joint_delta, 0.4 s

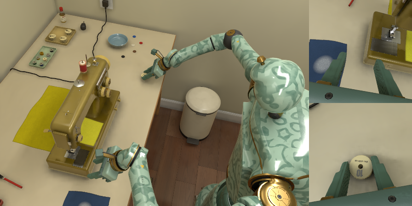R joints 95 71 -112 86 65 -22 45, 621 -486 23, 70 2 -72, 2 -100 -1, 37. L joints 103 39 -98 104 66 -80 101, 659 169 154, 71 1 -70, 1 -100 0, 50. Torso joints 218. Camera 410 609 1093, 9 -65 -76, -97 -21 7

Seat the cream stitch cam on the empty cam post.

R527515505524533465485463 L500500500500500500500500
